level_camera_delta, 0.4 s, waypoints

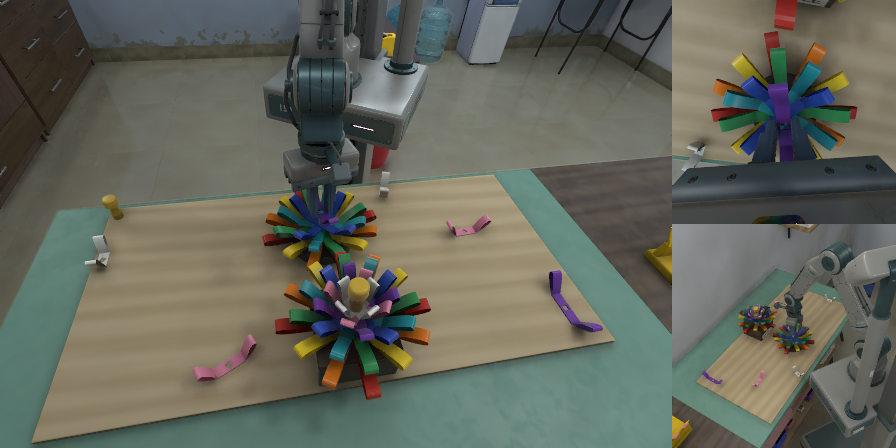R -9 444 445, 1 100 0, -92 0 -40, 17. Base. Camera 545, 3 74 68, 100 -4 0

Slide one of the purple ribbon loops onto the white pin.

R500522500500500500496 B500500500
